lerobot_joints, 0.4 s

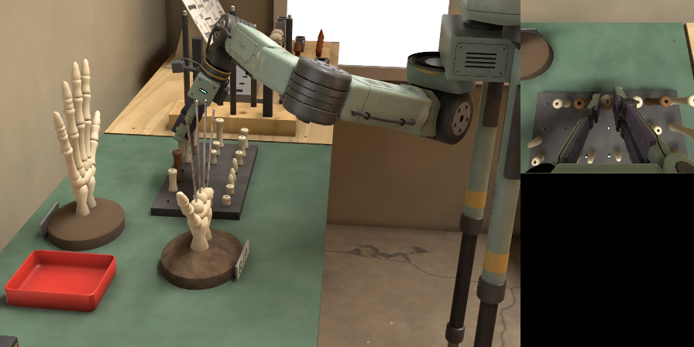R joints -55 107 80 117 96 79 -67, 756 -46 916, 47 0 -88, 1 -100 0, 19. Torso joints 587. Base. Camera 386 1456 1491, 12 -91 -40, -99 -14 1
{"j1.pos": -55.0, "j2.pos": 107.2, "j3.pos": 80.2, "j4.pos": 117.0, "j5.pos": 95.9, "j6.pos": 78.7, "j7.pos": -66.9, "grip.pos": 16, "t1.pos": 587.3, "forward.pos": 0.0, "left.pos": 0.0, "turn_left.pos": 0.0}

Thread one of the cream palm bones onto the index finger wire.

{"j1.pos": -60.8, "j2.pos": 110.2, "j3.pos": 69.2, "j4.pos": 111.8, "j5.pos": 85.5, "j6.pos": 82.8, "j7.pos": -56.4, "grip.pos": 8, "t1.pos": 587.2, "forward.pos": 0.1, "left.pos": 0.0, "turn_left.pos": 0.0}
